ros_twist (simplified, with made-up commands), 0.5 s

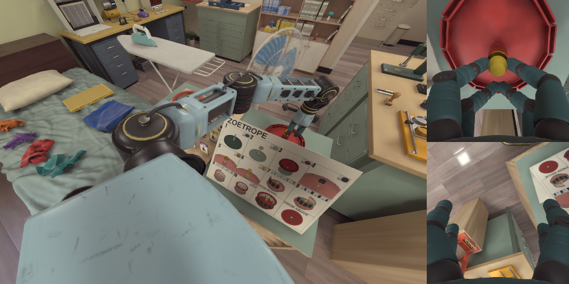R 417 -216 355, 0 0 -100, 0 100 0, 112, tips 19 -66 131, 19 66 131, -19 66 131, -19 -66 131. L 618 231 121, 0 0 -100, 90 44 0, 17, tips 19 17 130, 19 -17 130, -19 -4 130, -19 7 130. Base. Head 59 54. Camera 92 61 623, 30 50 -81, 85 -52 0

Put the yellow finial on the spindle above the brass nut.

right_twist: {linear: {x: 0.000, y: 0.000, z: 0.000}, angular: {x: 0.00, y: 0.00, z: 0.00}}
right_gripper: {position: 0.112}
right_thumb: {thumb_x: 0.000, thumb_y: 0.000, thumb_z: 0.000}
right_index: {index_x: 0.000, index_y: 0.000, index_z: 0.000}
right_middle: {middle_x: 0.000, middle_y: 0.000, middle_z: 0.000}
right_ring: {ring_x: 0.000, ring_y: 0.000, ring_z: 0.000}
left_twist: {linear: {x: 0.000, y: 0.000, z: 0.000}, angular: {x: 0.00, y: 0.00, z: 0.00}}
left_gripper: {position: 0.025}
left_thumb: {thumb_x: 0.000, thumb_y: 0.030, thumb_z: 0.007}
left_index: {index_x: 0.000, index_y: -0.047, index_z: 0.016}
left_middle: {middle_x: 0.000, middle_y: -0.045, middle_z: 0.021}
left_ring: {ring_x: 0.000, ring_y: 0.044, ring_z: 0.019}
cmd_vel: {linear: {x: 0.000, y: 0.000}, angular: {z: 0.000}}
head: {pan: 0.00, tilt: 0.00}
